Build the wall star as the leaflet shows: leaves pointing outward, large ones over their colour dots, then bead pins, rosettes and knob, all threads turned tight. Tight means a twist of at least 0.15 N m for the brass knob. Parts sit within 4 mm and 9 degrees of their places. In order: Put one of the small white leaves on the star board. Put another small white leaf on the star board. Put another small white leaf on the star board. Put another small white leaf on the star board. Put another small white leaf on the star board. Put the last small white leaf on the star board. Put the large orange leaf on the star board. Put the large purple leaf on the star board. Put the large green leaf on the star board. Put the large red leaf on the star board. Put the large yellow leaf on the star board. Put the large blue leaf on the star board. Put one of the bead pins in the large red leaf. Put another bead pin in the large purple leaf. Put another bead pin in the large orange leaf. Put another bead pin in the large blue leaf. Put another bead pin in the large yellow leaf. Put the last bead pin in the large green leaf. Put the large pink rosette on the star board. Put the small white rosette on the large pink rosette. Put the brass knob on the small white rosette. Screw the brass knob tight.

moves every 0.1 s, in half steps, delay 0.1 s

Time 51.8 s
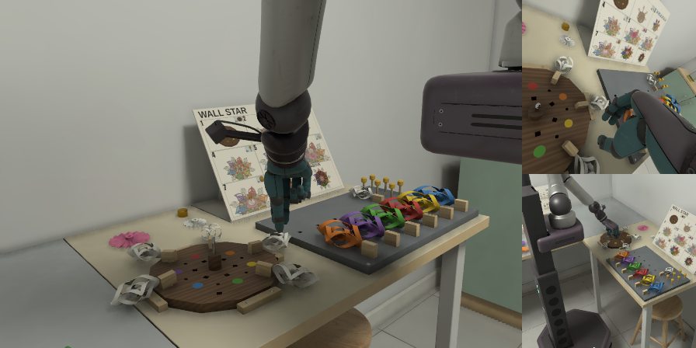C514 R509563425501600499505501600024t515527624i524566625m507567625r490540564l479539559e512443342

R569496592499424502500r500500501e515442767
R575498597499418504500e537470762
R581498603497412505500e559488754
R590498613497406505500e581504741
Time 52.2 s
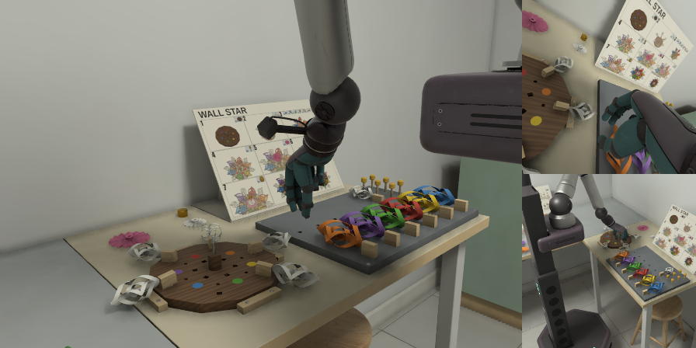C514 R520562440502600501466500594024t515527624i524566625m507567625r490540566l479539560e512431383

R598498619497402503500e598516721
R606500625499398502500e605530698
R614500631498394501500e615538676
R620500635498392501500
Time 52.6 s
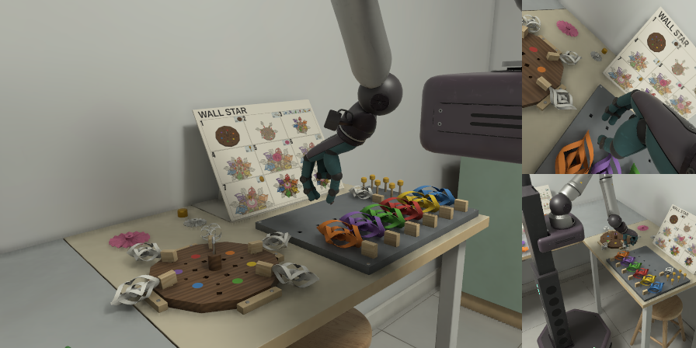C514 R532562458500600501425499566024t515527624i524566625m507567625r490540566l479539560e525432418

R623500639499392498500
R623500639499392498500
R620502637499390496500
R617502634499392496500
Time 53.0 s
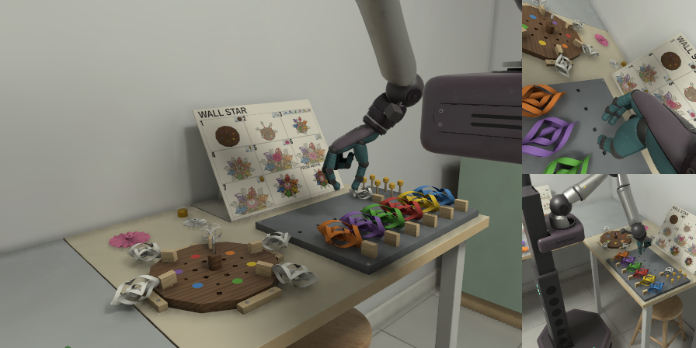C514 R549562480499600501401498514024t515527624i524566625m507567625r490540566l479539560e541441440

R614504629499394496500
R604512617499404498500
R586530599499418498500
R564542573500438500500
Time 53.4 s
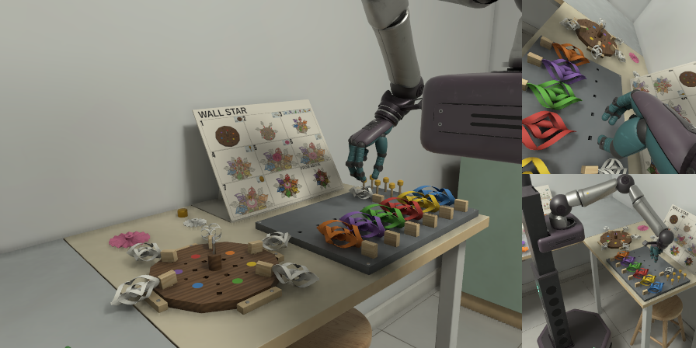C514 R568563502500600500412500453024t515527624i524566625m507567625r490540566l479539560e560463456

R536544544500462500500
R516534520
R504518507502492499500
hold
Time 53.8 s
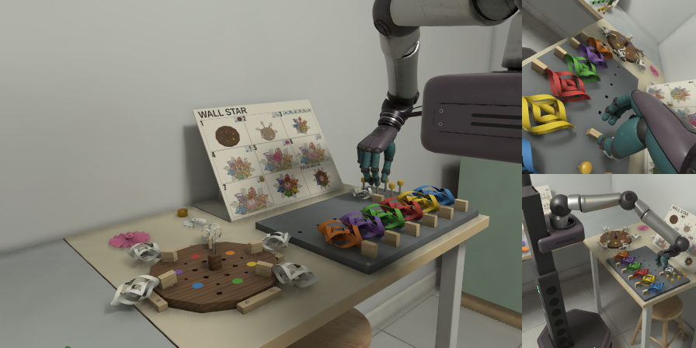C514 R574569510500600499424499436024t515527624i524566625m507567625r490540566l479539560e568475459

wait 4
R499498496
hold
hold
R499498496
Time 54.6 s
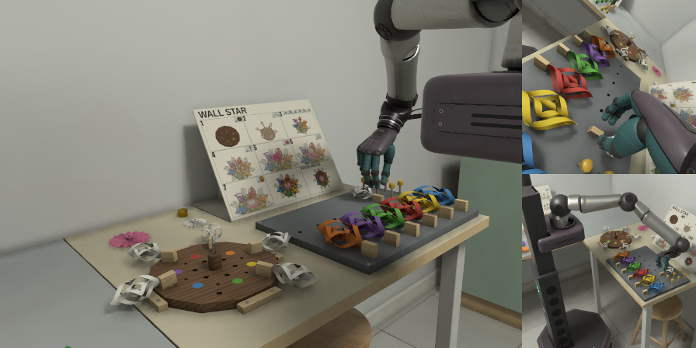C514 R574570510500600500424500435024t515527624i524566625m507567625r490540566l479539560e567475459

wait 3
R501502498
R501506498
R501518498
R499530498t500505500i500496500m500495500
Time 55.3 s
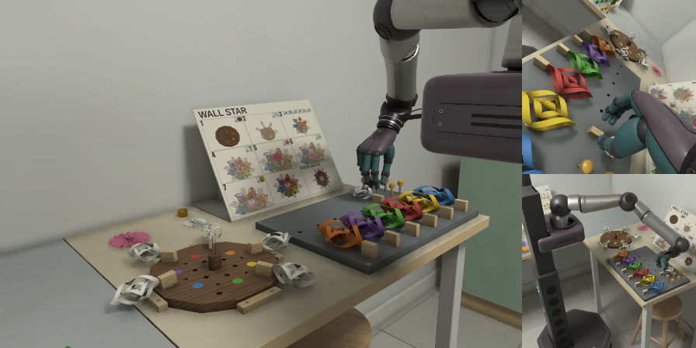C514 R574570510500600500424500435024t515527624i524566625m507567625r490540566l479539560e567475459

R499538498
R499542498t500505500i500496500m500495500
R501534498t500504500i500496500m500495500
R499524498t500504500i500496500m500495500
